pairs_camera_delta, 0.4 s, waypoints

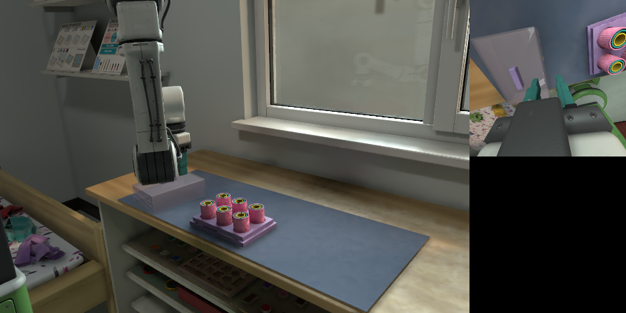R -176 41 1255, 6 95 30, 65 20 -74, 34. Base. Camera 549, -5 -95 -31

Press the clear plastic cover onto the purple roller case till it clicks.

position x=-49 y=-7 z=+61 rotation rx=+0.2 ry=+1.0 rz=+0.4
